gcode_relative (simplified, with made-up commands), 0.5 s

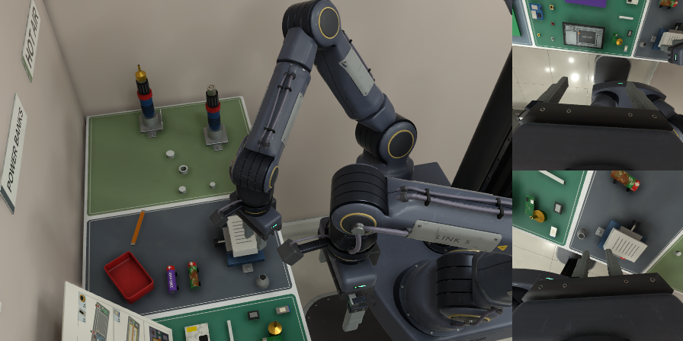R 408 -41 123, 0 -1 -100, 49 -87 1, 30. L 332 217 335, 0 0 -100, 0 -100 0, 110. Base. Camera 538 574 1059, -14 -65 -75, -98 21 0

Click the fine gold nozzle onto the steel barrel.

T1 G91 G1 X-5.2 Y118.5 Z-29.1 A0.0 B0.1 C0.0 S26.1
T2 G91 G1 X0.0 Y0.5 Z-0.1
